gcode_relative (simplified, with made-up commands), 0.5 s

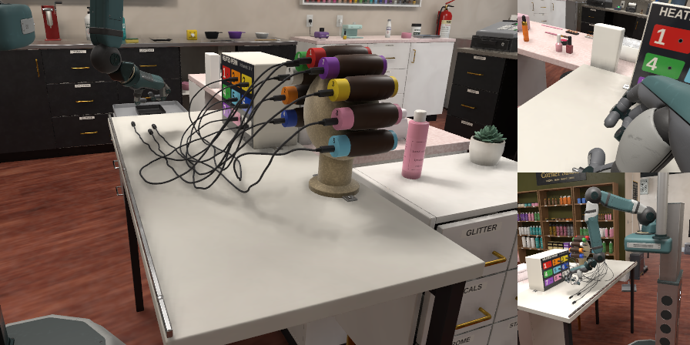R 430 310 86, 7 56 -82, 99 4 11, 18, tips 17 24 106, 17 70 108, 7 43 74. Camera 254 -1036 370, 34 87 -36, 93 -36 2

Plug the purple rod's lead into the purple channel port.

G91 G1 X-21.9 Y-21.1 Z-39.9 A7.4 B3.6 C-6.0 S14.7
M100 (thumb) 0.0 1.6 0.2
M100 (index) -0.2 -2.1 -0.5
